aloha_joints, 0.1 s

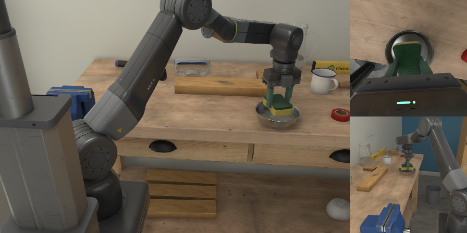R joints 47 52 51 0 77 -66, 453 -523 71, 0 0 -100, 31 -95 0, 52. Torso joints 426. Camera -624 -314 631, 86 11 -50, 12 -99 -2
[0.825, 0.916, 0.889, -0.001, 1.336, -1.144, 0.47, 0.426]

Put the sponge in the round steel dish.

[0.824, 0.939, 0.914, -0.001, 1.290, -1.142, 0.46, 0.426]
